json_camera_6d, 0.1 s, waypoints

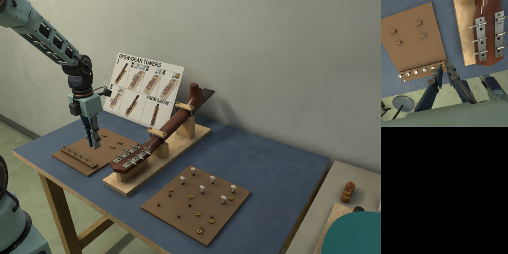R -341 53 1058, 2 87 50, 81 28 -52, 14. Base. Camera 672, -2 -87 -50
{"arm": {"position": [-0.341, 0.053, 1.058], "rotation": [0.592, -0.414, 0.691, 0.806, 0.278, -0.523], "gripper": 0.014}, "base": [0.000, 0.000, 0.000]}

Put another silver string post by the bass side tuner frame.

{"arm": {"position": [-0.363, 0.059, 1.069], "rotation": [0.592, -0.414, 0.691, 0.806, 0.282, -0.521], "gripper": 0.014}, "base": [0.000, 0.000, 0.000]}
